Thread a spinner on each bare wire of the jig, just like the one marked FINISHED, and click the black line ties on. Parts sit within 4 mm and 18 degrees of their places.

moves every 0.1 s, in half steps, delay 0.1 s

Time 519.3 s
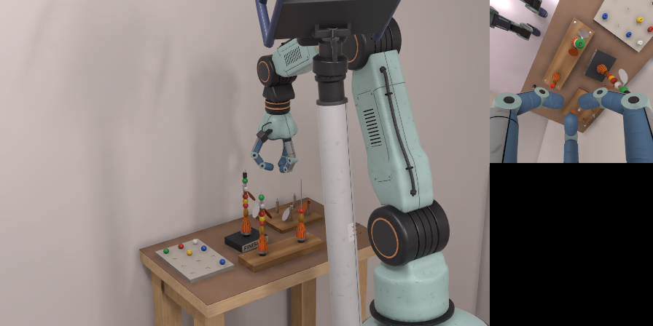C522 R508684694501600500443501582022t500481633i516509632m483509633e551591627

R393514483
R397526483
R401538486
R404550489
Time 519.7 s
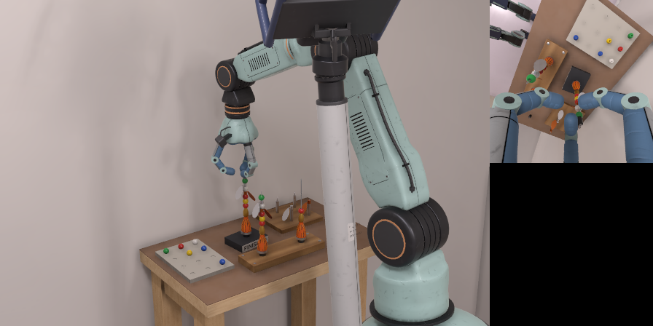C522 R485688690501600500443501582022t500481633i516509632m483509633e540597632

R413560488
R421574488
R433584490
R447592492
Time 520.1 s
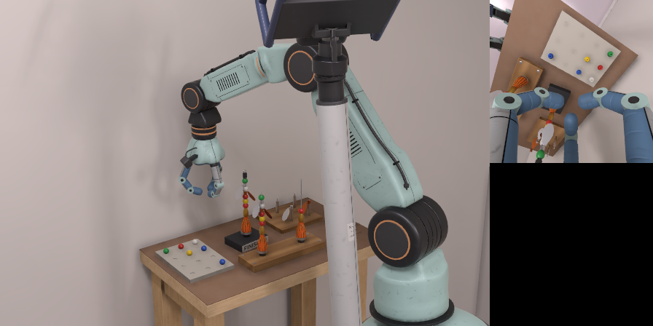C522 R466702688501600499443501582022t500481633i516509632m483509633e527607637

R460600495
R472598497
R484586499
R492568499
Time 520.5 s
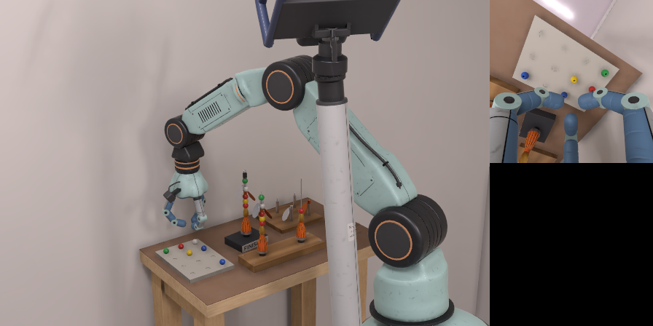C522 R458723686501600499443501582022t500481633i516509632m483509633e518617642

R498550500
R500528500
R500510500
R500502500
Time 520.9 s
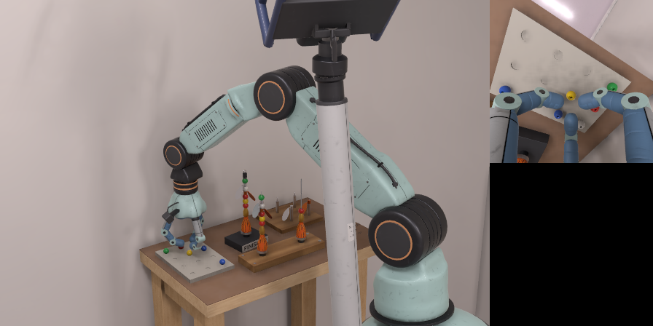C522 R458732686501600500443501582022t500481633i516509632m483509633e516620643

hold
hold
hold
hold
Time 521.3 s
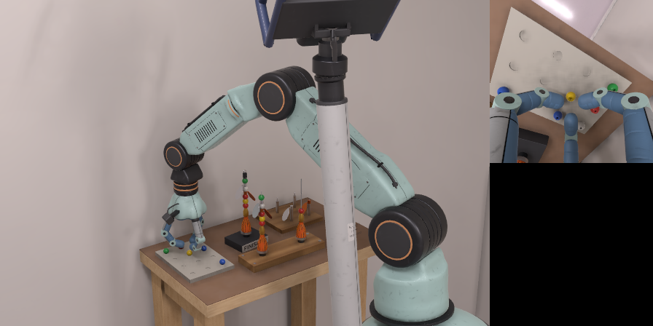C522 R458732686501600500443501582022t500481633i516509632m483509633e516620643

hold
hold
hold
hold
hold
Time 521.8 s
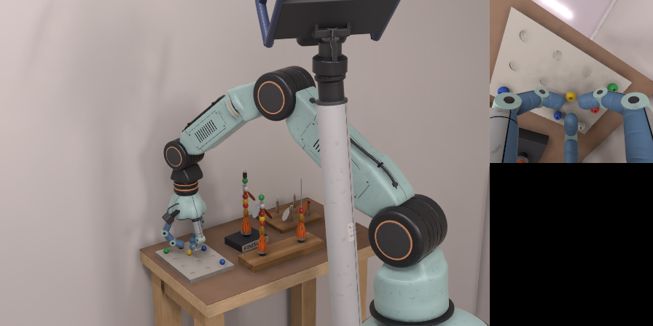C522 R458732686501600500443501582022t500481633i516509632m483509633e516620643

R500516500
R500530500
R500530500
R500522500
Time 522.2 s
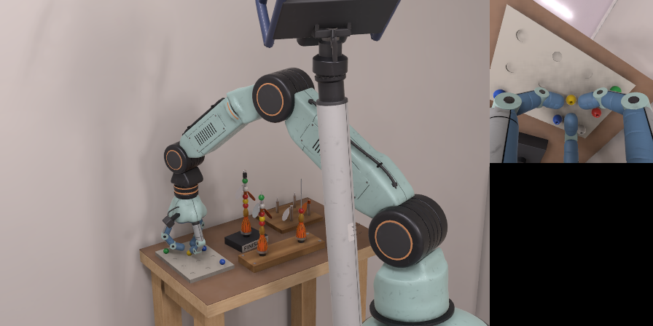C522 R458736686501600499443501582022t500481633i516509632m483509633e514622644

hold
R500504500
R500502500
hold
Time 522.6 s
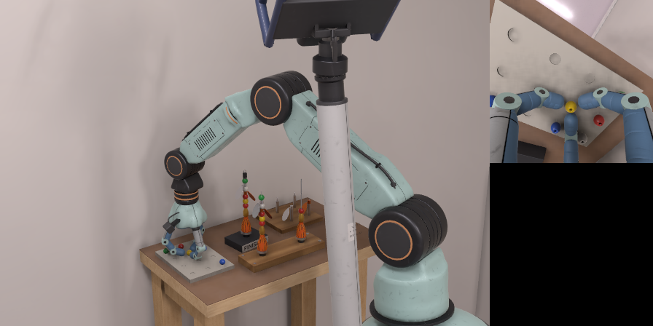C522 R458738686501600500443501582021t500481632i516509632m483509632e514623645

hold
Rt500505500i496498500m504498500
hold
Rt500505500i496498500m504498500
Rt500504500i496498500m504498500
Rt500504500i496498500m504498500
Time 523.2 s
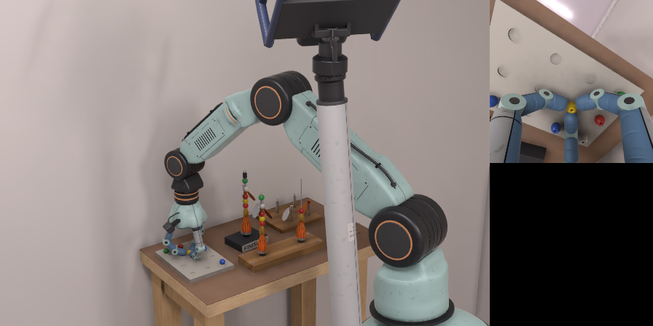C522 R458738686501600500443501582012t500487632i512507632m488507632e514623645

Rt500499500i500499500m501500500
Rt500501499i497498498m503499498
Rt500502497i496497496m504498496
R500490500t500503498i496498497m504498497
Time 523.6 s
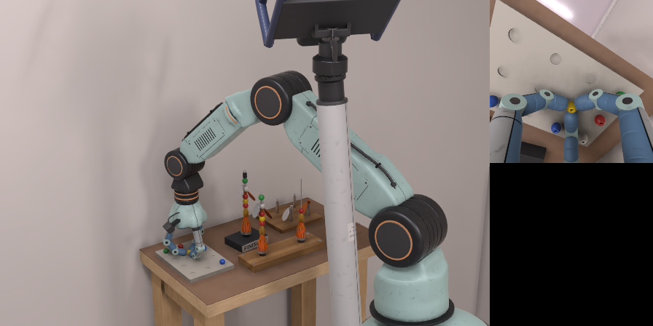C522 R458738686501600500443501582010t500487632i511506632m489506632e514623645

R500470500
R502446500t500502499
R506424501
R512410502m503498498
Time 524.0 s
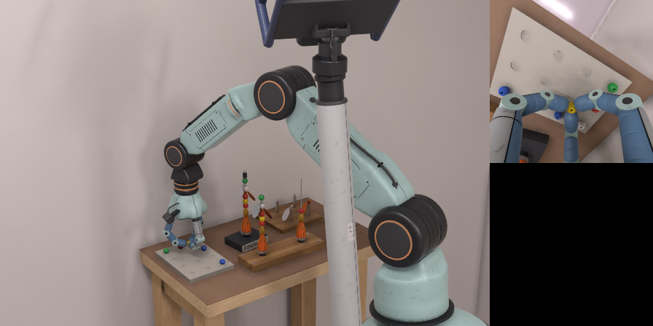C522 R458727686500600500443500582010t500487632i511506632m489506632e517618642

R518400503
R528400503
R538400505
R550408507
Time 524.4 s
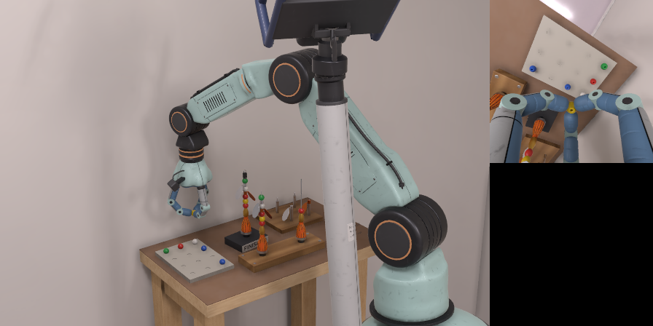C522 R464706687500600500443500582010t500487632i511506632m489506632e526607637

R561416509
R573426511
R585436513
R591450514
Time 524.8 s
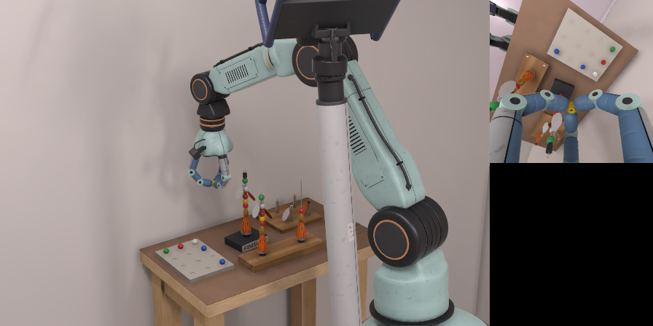C522 R479689690500600500443500582010t500487632i511506632m489506632e539597632

R597462513
R601474514
R603486517
R605496517
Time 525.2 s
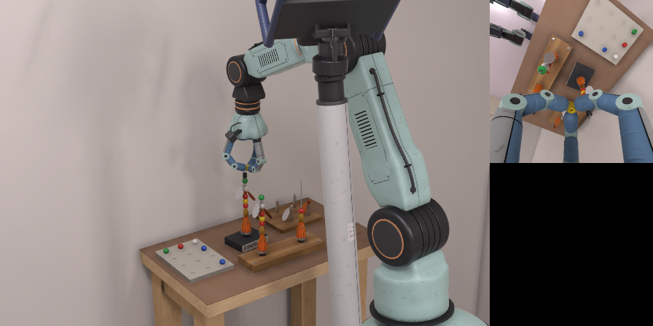C522 R501683693500600500443500582010t500487632i511506632m489506632e550591627

R605506515
R597512513
R583518513
R563520509
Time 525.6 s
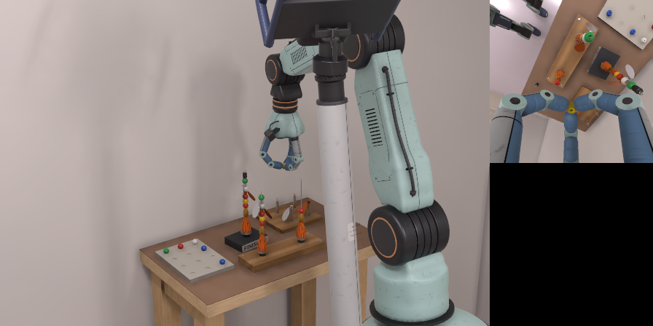C522 R522685696500600499443500582010t500487632i511506632m489506632e557589624

R541520507
R522514504
R508506501
hold
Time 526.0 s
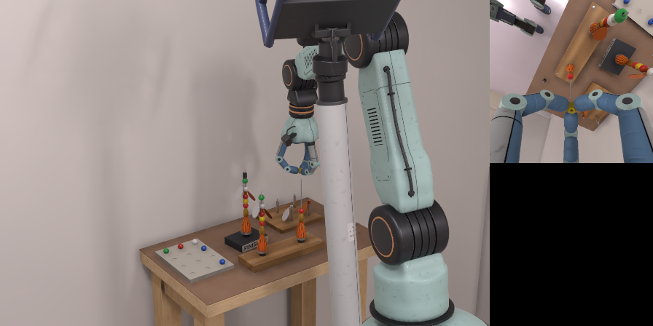C522 R528688697500600499443501582010t500487632i511506632m489506632e558588624

R500500500
hold
R500502500
R500508500
R500512500
R500512500
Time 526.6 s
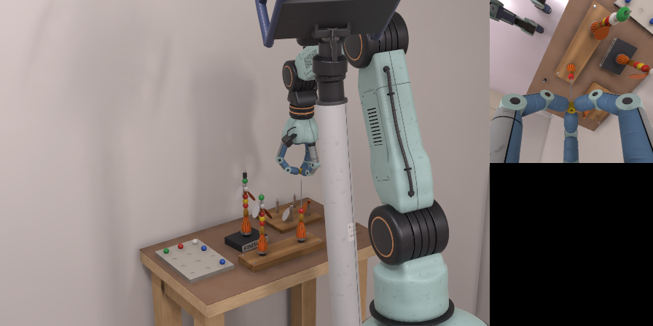C522 R528689697500600499443501582010t500487632i511506632m489506632e558589625

R500510500502500500500
R500510500
R500512500
R500512500
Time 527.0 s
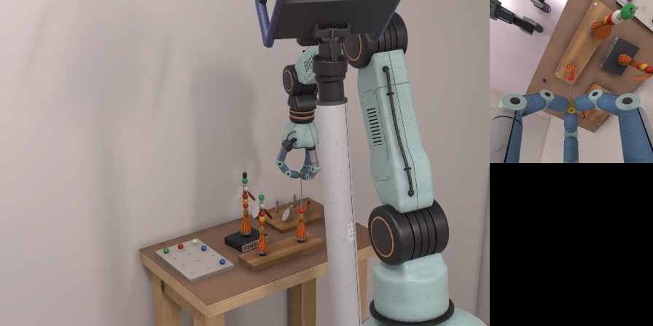C522 R528692697500600500443500582010t500487632i511506632m489506632e558589625

R500512500
hold
hold
hold
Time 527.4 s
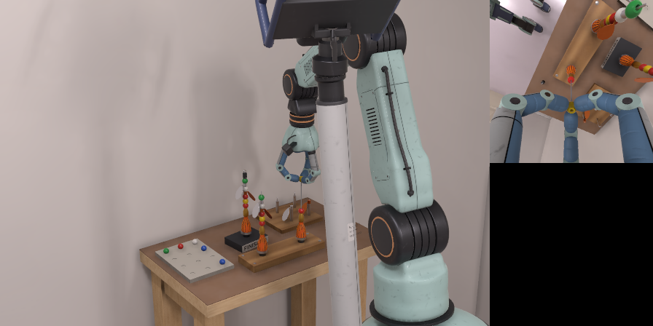C522 R528693697500600500443500582010t500487632i511506632m489506632e558589626

R500516500
R500534500
R500550500
R500556500
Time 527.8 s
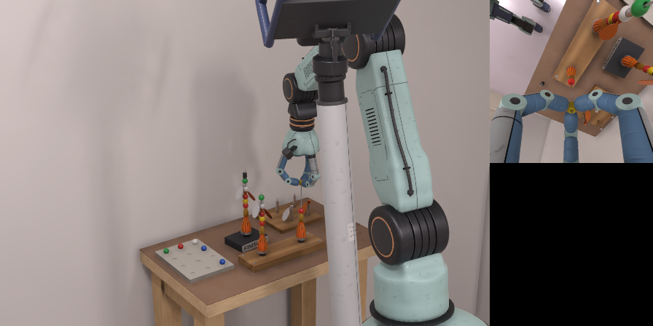C522 R528698697500600500443500582010t500487632i511506632m489506632e556590629

R500556500
R500546500
R500534500
R500520500
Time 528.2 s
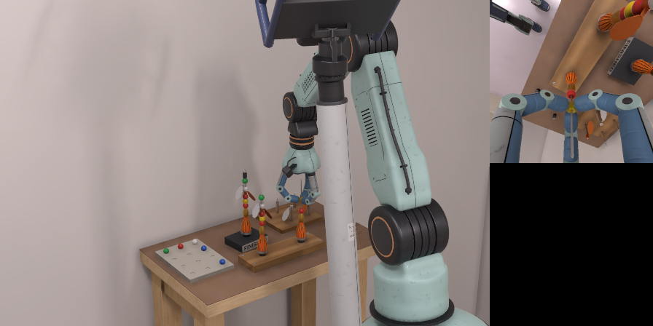C522 R528709697500600500443500582010t500487632i511506632m489506632e554593633

R500508500
R500502500
hold
hold
Rt500501500i498499499m501499500
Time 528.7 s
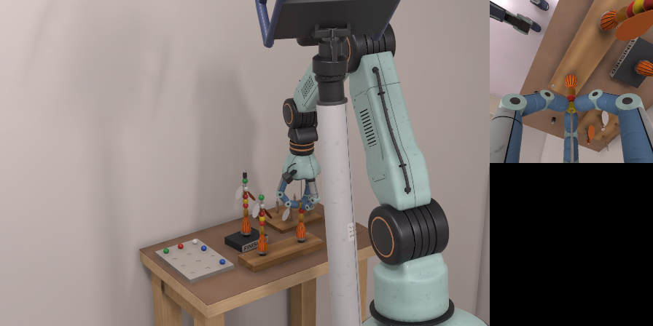C522 R528711697500600500443500582010t500487632i511506632m489506632e554593634

Rt500501500i499500500m501500500
Rt500498500i502501500m498501500
Rt500496500i504502500m496502500
Rt500495499m496502499
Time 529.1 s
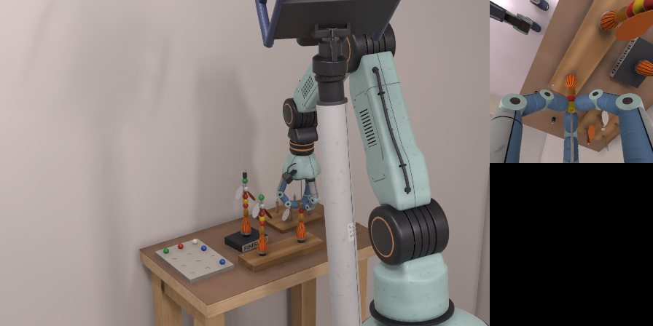C522 R528711697500600500443500582012t500486632i512507632m487507632e554593634

Rt500496500i503502500
Rm498501500
Rm499501501
R500490500i501501500
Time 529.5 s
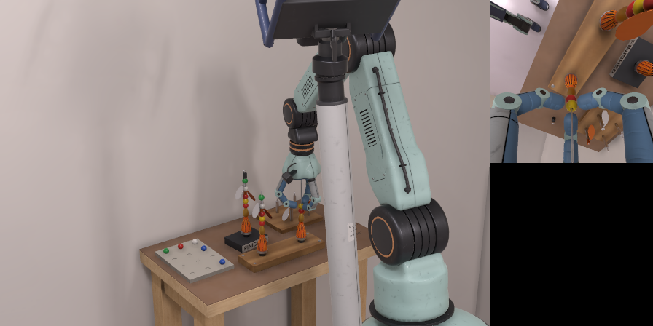C522 R528711697500600500443500582020t500482632i516509632m484508632e554593634

R500470500
R500446500m500501500
R500426500
R494414499
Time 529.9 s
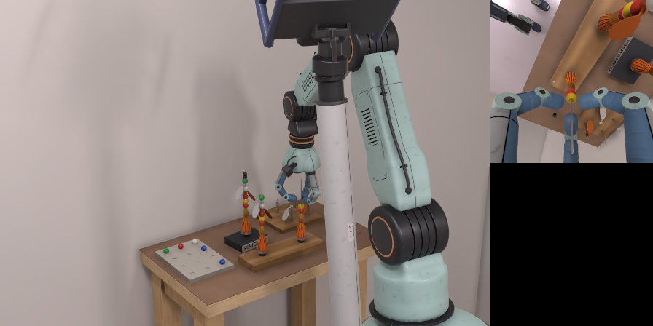C522 R528703697500600500443500582022t500481632i516510632m484509632e556590629

R486406499
R464414500
R435432498
R413454500
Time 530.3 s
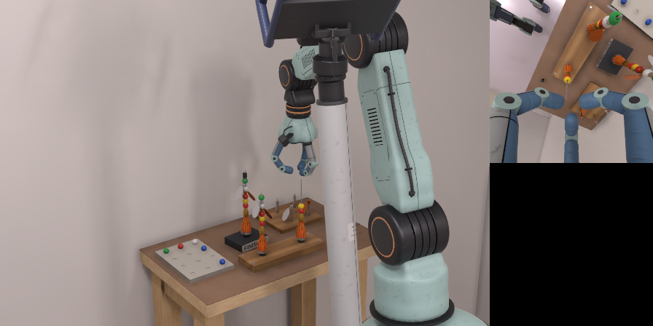C522 R522684697500600500443500582022t500481632i516510632m484510632e557588624

R400480500
R396498500
R397512498
R399526498
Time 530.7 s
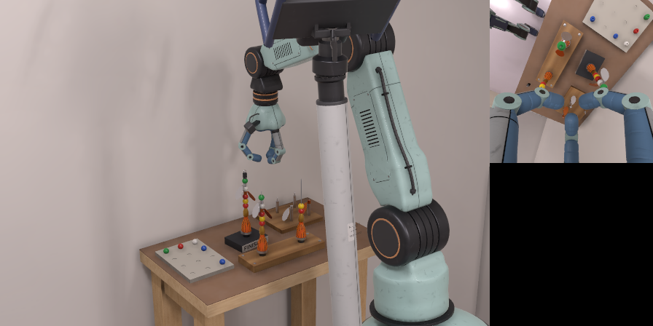C522 R501680697501600500443500582022t500481632i516510632m484510632e548593629

R403538499
R409546500
R413554500500500502500
R417564499
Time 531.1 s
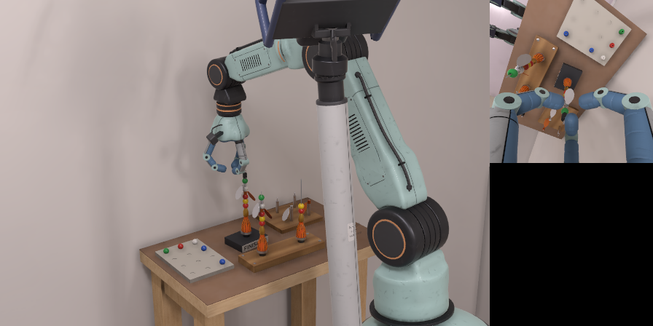C522 R480689696501600500443501582022t500481632i516510632m484510632e536601637

R423572498
R431576500
R437580499
R445586498
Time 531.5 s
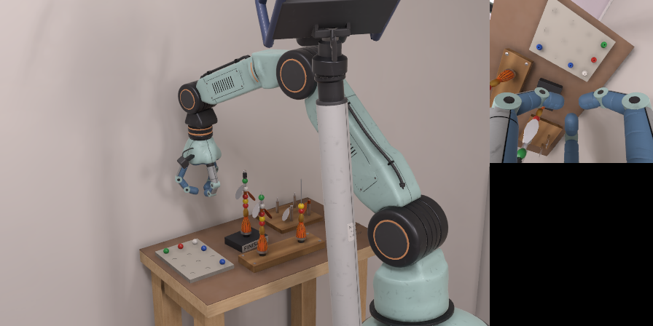C522 R464704696501600500443501582022t500481632i516510632m484510632e523612642

R449592499
R459588501
R469580501
R480562500
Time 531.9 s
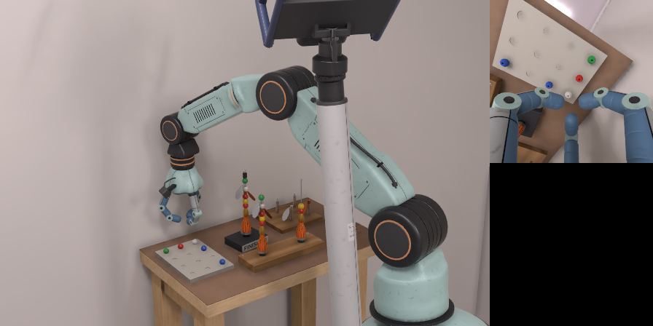C522 R454724696501600500443501582022t500481632i516510632m484510632e514624647

R488542500
R494526499500500500500
hold
R498502500
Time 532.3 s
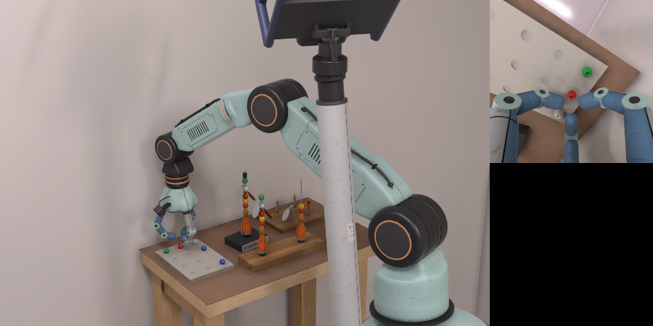C522 R452732695501600500443501582022t500481632i516510632m484510632e512629648

hold
R500500500
R500508500
R500522500
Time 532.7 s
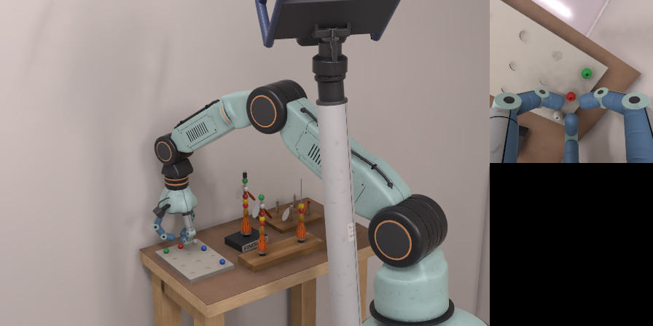C522 R451733695501600500443501582022t500481632i516510632m484510632e512629648

R500530500
R500526500
R500518500
hold
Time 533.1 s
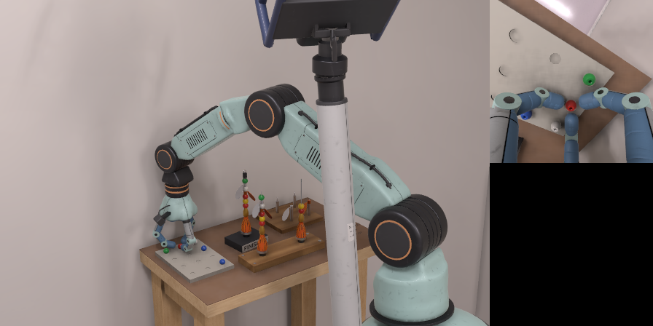C522 R451738695501600500443501582022t500481632i516510632m484510632e511631649

hold
Rt500505501i496498501m504498501
hold
Ri496498500m504497500
Rt500504500i496497500m504497500
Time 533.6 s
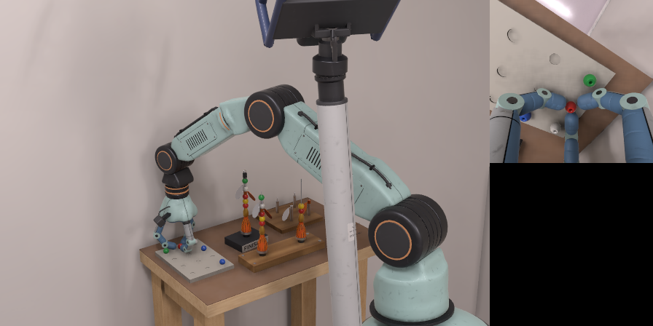C522 R451738695501600500443501582014t500486633i513508633m487508633e511631649

Rt500504500i496497500m504497500
Rt500499500i500499500m501500500
Rt500501498i497498497m503498497
Rt500503497i495498496m505497496
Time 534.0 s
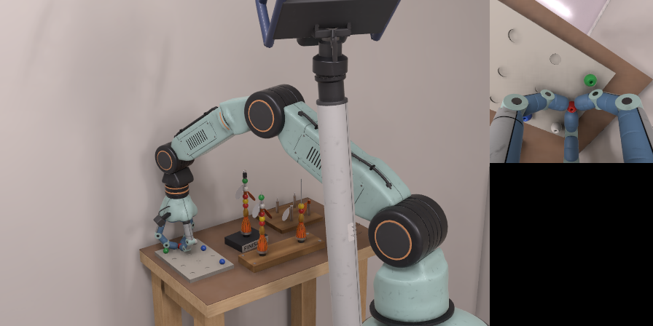C522 R451738695501600500443501582011t500487633i512507633m489507633e511631649

R500498498m504498497
R501482494i496498498
R504462489500502500500t500502499
R514444478500506500500
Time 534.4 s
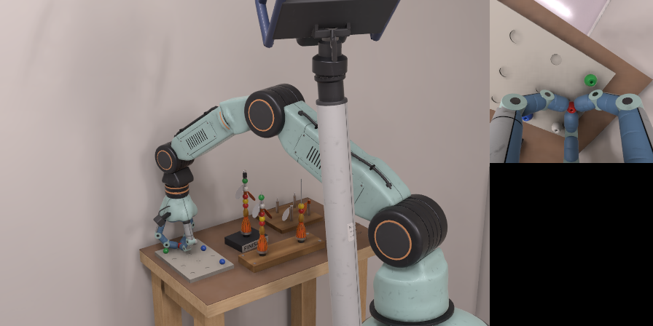C522 R452735695501600500443500582009t500488632i511506632m489506632e512628647

R526428468500510500500
R543420467500512500500
R556420472498512500500
R565420477498514500500
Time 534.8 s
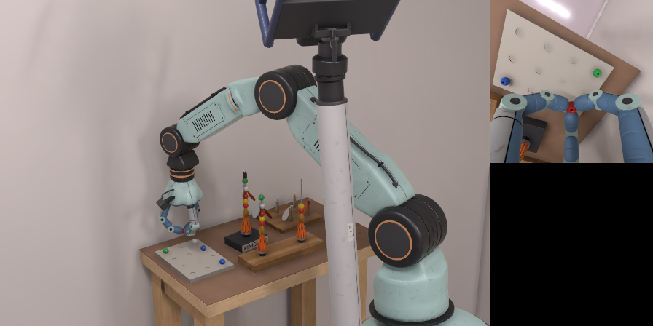C522 R459720688500600500449500586010t500487632i511506632m489506632e521613641

R570426484498514498500
R577428490500512498500
R583432493500512500500
R584436495498512500500
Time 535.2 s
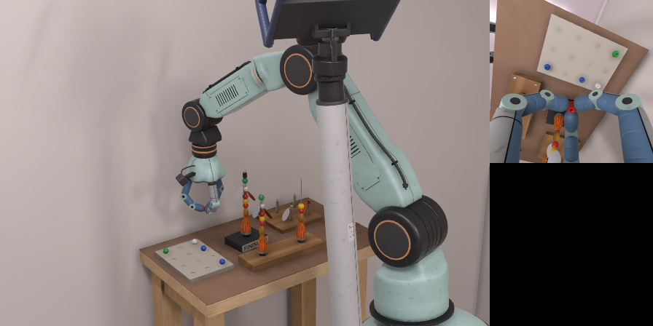C522 R474704685500600501458499591010t500487632i511506632m489506632e535600633

R587440500498514498500
R591446504498514498500
R592450508500512498500
R595456513500512498500
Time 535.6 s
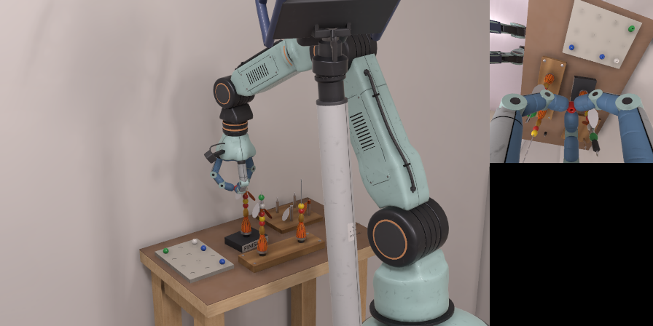C522 R493691685500600500467500594010t500487632i511506632m489506632e548591626

R598464518498514498500
R599476526498514498500
R596488532500512498500
R581504533500510498500
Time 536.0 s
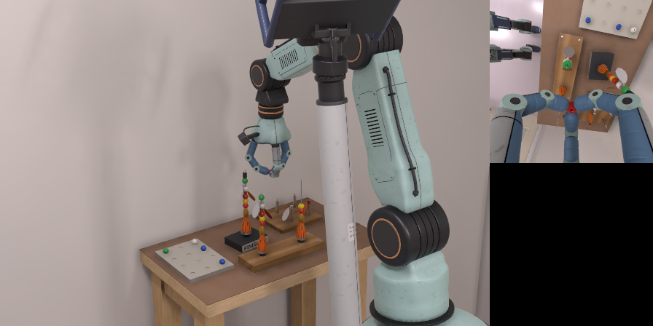C522 R514684690500600500476500597010t500487632i511506632m489506632e557588621

R565516532500510498500
R544520528
R525518519500504500500
R512512510
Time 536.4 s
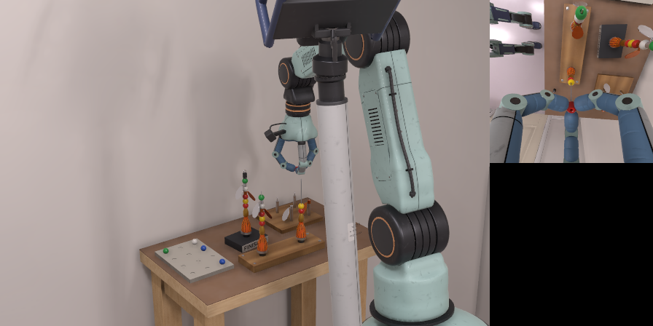C522 R527687696500600499482501598010t500487632i511506632m489506632e558588624

hold
hold
hold
R500502500
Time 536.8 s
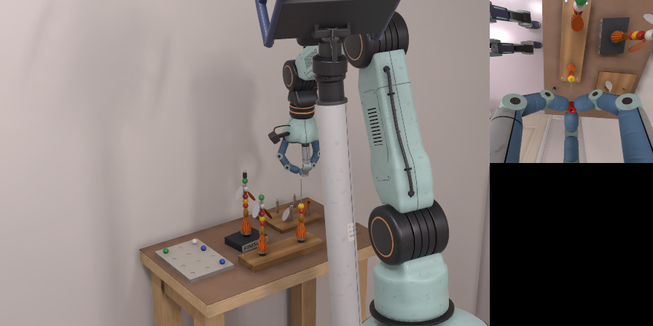C522 R528688697500600499483501598010t500487632i511506632m489506632e558588624

R500508500
R500512500
R500512500
R500512500
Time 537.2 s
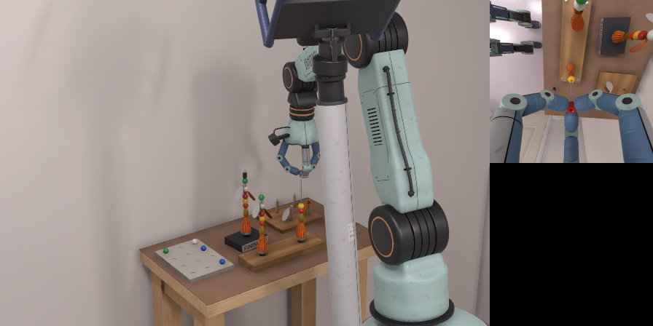C522 R528690697500600499483501598010t500487632i511506632m489506632e558589625

R500512500
R500512500
R500510500
R500510500i495498497m503497498
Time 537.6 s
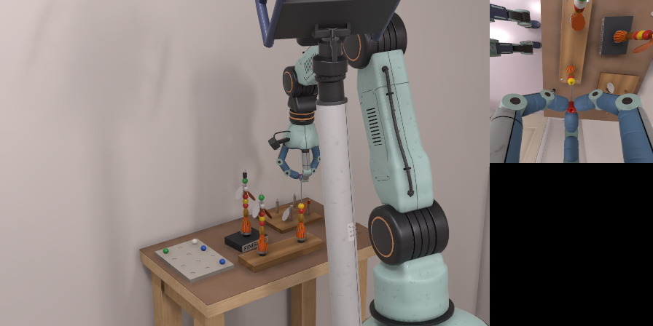C522 R528693697500600499483501598010t500487632i511506632m489506632e558589626

hold
hold
hold
R500514500
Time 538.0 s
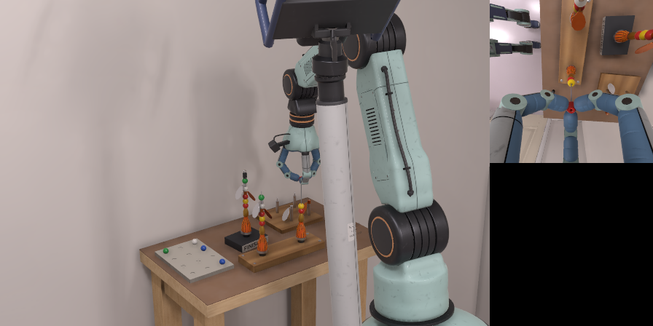C522 R528694697500600499483501598009t500487632i511506632m488506632e557589626

R500528500
R500540500
R500546500
R500546500
